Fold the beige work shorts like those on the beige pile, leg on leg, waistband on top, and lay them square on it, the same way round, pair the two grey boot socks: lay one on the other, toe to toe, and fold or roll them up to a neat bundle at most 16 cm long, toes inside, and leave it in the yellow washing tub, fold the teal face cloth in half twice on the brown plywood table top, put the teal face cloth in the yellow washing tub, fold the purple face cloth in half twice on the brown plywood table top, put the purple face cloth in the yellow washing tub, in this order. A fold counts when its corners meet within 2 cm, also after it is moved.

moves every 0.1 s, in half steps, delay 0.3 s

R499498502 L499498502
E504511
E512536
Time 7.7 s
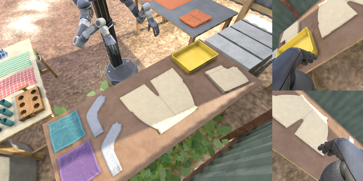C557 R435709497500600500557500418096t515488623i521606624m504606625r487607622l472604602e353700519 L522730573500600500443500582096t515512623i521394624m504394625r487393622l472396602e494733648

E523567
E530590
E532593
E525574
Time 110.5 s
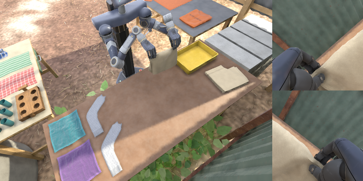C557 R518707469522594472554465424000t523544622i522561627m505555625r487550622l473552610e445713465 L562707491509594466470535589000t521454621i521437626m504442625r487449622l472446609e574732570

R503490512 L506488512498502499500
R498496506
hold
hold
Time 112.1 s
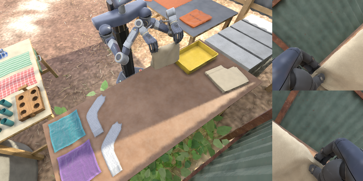C557 R521702476522593469551462423000t523544622i522561627m505555625r487550622l473552610e451709467 L567702497510592463475538589000t521453621i521437626m504443625r487449622l472446609e575731573

hold
hold
hold
hold
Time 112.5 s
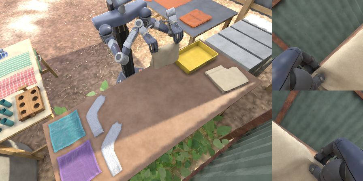C557 R521702476522593469551462423000t523544622i522561627m505555625r487550622l473552610e451709467 L567702497510592463475538589000t521453621i521437626m504443625r487449622l472446609e575731573

hold
hold
B500501500
B502505500
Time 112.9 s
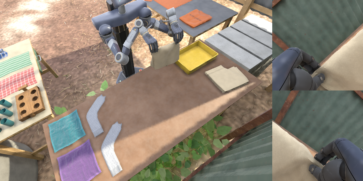C557 R521702476522593469551462423000t523544622i522561627m505555625r487550622l473552610e451709467 L567702497510592463475538589000t521453621i521437626m504443625r487449622l472446609e575731573

B505512500
B509519500
R504500501499500502500 B512526499
B515534499
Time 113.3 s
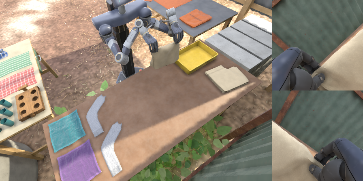C557 R522702476522592469551462423000t523544622i522561627m505555625r487550622l473552610e454709467 L567702497510592463475538589000t521453621i521437626m504443625r487449622l472446609e577731574

R500498503 B518540499
B521545499
B523550499
B524555499
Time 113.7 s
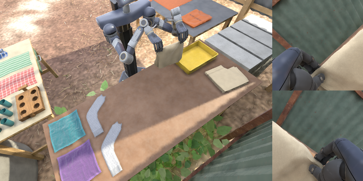C557 R533702477522592469551462423000t523544622i522561627m505555625r487550622l473552610e464709469 L579702498510592463475538589000t521453621i521437626m504443625r487449622l472446609e587731575

B525558499
B527561499
B528563499
B529564499
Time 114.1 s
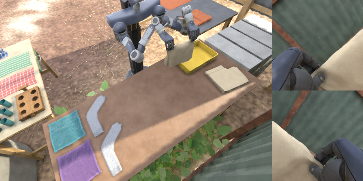C557 R557702479522592469550462423000t523544622i522561627m505555625r487550622l473552610e487709471 L602702500509592463475538589000t521453621i521437626m504443625r487449622l472446609e611731577

B529564499
B529563499
B528562499
B527560499
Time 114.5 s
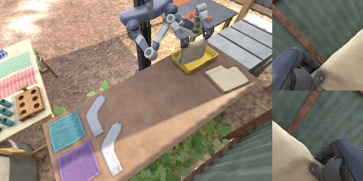C557 R591702483521592469550462422000t523544622i522561627m505555625r487550622l473552610e524709475 L636702504509592463475538589000t521453621i521437626m504443625r487449622l472446609e649731580

B525557499
B523552499
B521548499
B519543499
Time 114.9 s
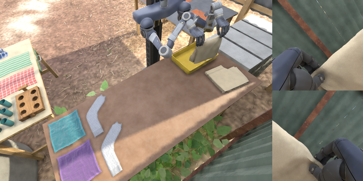C557 R616702486521592468550462422000t523544622i522561627m505555625r487550622l473552610e546709477 L662702506509592463475538589000t521453621i521437626m504443625r487449622l472446609e671731582

B517537499
B514530500
B510523500
B507516500
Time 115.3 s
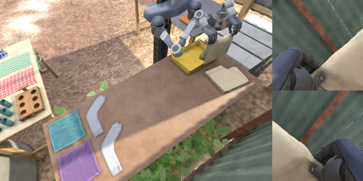C557 R639702488521592468550462422000t523544622i522561627m505555625r487550622l473552610e569709480 L685702508509592463476538589000t521453621i521437626m504443625r487449622l472446609e694731584

B504509499
hold
hold
hold
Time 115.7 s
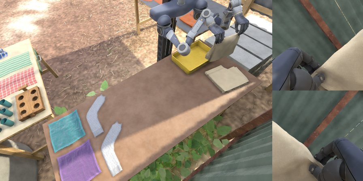C557 R651702489521593468550462422000t523544622i522561627m505555625r487550622l473552610e581709481 L697702509509592463476538589000t521453621i521437626m504443625r487449622l472446609e706731585

hold
L502500501
hold
hold
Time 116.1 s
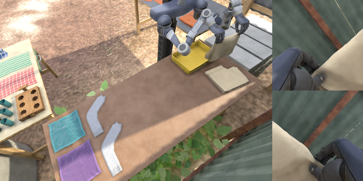C557 R651702489521592468550462422000t523544622i522561627m505555625r487550622l473552610e581709481 L697702509509592463476538589000t521453621i521437626m504443625r487449622l472446609e707731585

hold
hold
hold
hold
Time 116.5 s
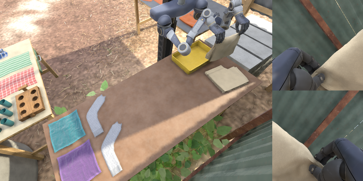C557 R652702489521592468550462422000t523544622i522561627m505555625r487550622l473552610e581709481 L697702509509592463476538589000t521453621i521437626m504443625r487449622l472446609e707731585

hold
hold
L497498500
hold
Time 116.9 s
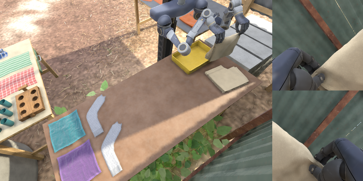C557 R652702489521592468550462422000t523544622i522561627m505555625r487550622l473552610e581709481 L697702509509592463476538589000t521453621i521437626m504443625r487449622l472446609e707731585

hold
hold
hold
hold
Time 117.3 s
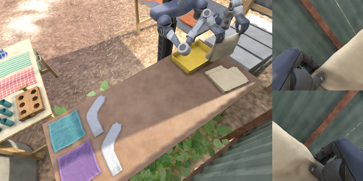C557 R652702489521592468550462422000t523544622i522561627m505555625r487550622l473552610e581709481 L697702509509592463476538589000t521453621i521437626m504443625r487449622l472446609e707731585

hold
hold
hold
hold
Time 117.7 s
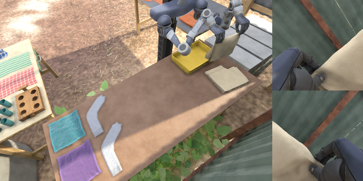C557 R652702489521592468550462422000t523544622i522561627m505555625r487550622l473552610e581709481 L697702509509592463476538589000t521453621i521437626m504443625r487449622l472446609e707731585

hold
hold
hold
hold
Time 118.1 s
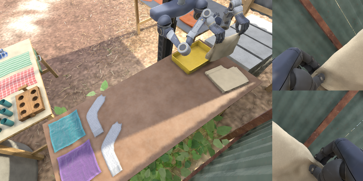C557 R652702489521592468550462422000t523544622i522561627m505555625r487550622l473552610e581709481 L697702509509592463476538589000t521453621i521437626m504443625r487449622l472446609e707731585

R498500499 L497500498
R498504496 L498502496
R499508489502500501500 L500506490502500501500
R499510484 L501508483
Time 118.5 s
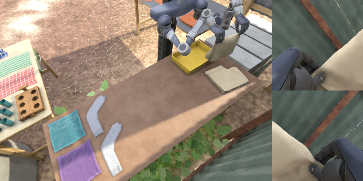C557 R652702489521592468550462422000t523544622i522561627m505555625r487550622l473552610e581709481 L697702508509592463476538589000t521453621i521437626m504443625r487449622l472446609e707731585

R500516480503502500500 L500514477503502500500
R503522477504502501500 L502520474504502501500
R504526475504502501500 L504524472503502502500
R504528475504502501500 L505526474503502502500
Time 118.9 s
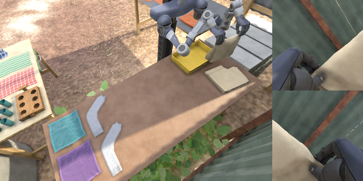C557 R652704486521593469550463422000t523544622i522561627m505555625r487550622l473552610e580710481 L698704506508593464476537590000t521453621i521437626m504443625r487449622l472446609e706732584

R503532480504502501500 L503530477
R502534484 L502530481504500501500
R501536488503500500500 L504534485504500501500
R501536488504500501500e484520498 L503536487504500501500
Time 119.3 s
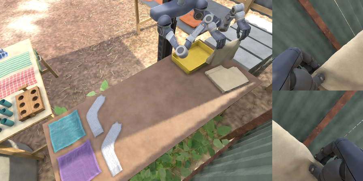C557 R654711481519594473549467419000t523544622i522561627m505555625r487550622l473552610e578715480 L699710500506594467477534591000t521454621i521437626m504443625r487449622l472446609e705734582

R501538488504500501500 L503538490
R501538488503500502500 L503538490503500502500
R503538487503500502500 L503538490503500502500
R504536485504500501500 L503536487504500501500
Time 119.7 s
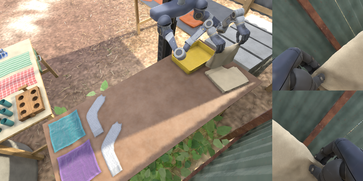C557 R655719478518595475549469418000t523544622i522561627m505555625r487550622l473552610e575720480 L701718496505595470477531592000t521454621i521437626m504443625r487449622l472446609e703738582

R505534484504500501500 L505536484504500501500e494510501
R507534480504500501500 L506534479504500501500e496508499
R507532478504500501500 L507532478e494506495
R507532475503500502500 L508530476503500502500
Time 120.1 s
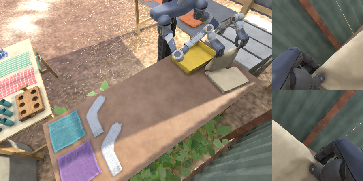C557 R656728474517596478550473418000t523544622i522561627m505555625r487550622l473552610e572725480 L702727493504596473476527593000t521454621i521437626m504443625r487449622l472446609e700743583

R507530475503500502500 L508530476503500502500
R509528475504500501500 L508528476504500501500
R509526475504502501500 L509528475504500501500
R509526472504502501500 L509526472503500502500
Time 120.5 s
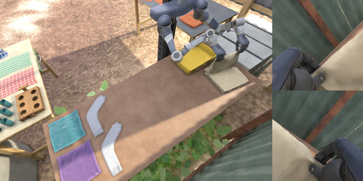C557 R658735469515597481550476417000t523544622i522561627m505555625r487550622l473552610e570729481 L704735488502597476476524594000t521454621i521437626m504443625r487449622l472446609e699744582

R509526472504500501500 L509526472503500502500
R510524470e496500499 L510524470504500501500
R510524470503500500500 L510524470
R510524470504500501500 L510524470503500500500
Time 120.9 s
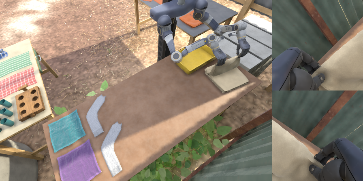C557 R661742463514598485550480416000t523544622i522561627m505555625r487550622l473552610e570731482 L707741482501598479476521595000t521454621i521437626m504443625r487449622l472446609e698745579

R511526473504500501500 L510524470504500501500
R511524473502500501500 L512524471
R509524472502500501500 L509524472502498501500
R509524472 L509524472
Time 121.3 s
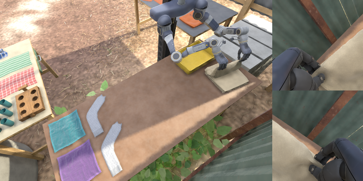C557 R663748456513598488550483415000t523544622i522561627m505555625r487550622l473552610e570732482 L709748475500598482476517595000t521454621i521437626m504443625r487449622l472446609e697744575

R510524470503500500500 L510524470502500501500
R510524470 L512524471
R511526473 L511524473
R509526475502500501500 L509526472501500498500
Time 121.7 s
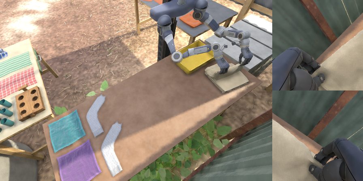C557 R666754449512599490551485415000t523544622i522561627m505555625r487550622l473552610e572732483 L712754468499599484475515596000t521454621i521437626m504443625r487449622l472446609e696742570

R509526472 L511526473503500500500
R509526472503500500500 L511526473
R511526473503500500500 L511526473502500501500
R511526473502500501500 L509526472502500501500
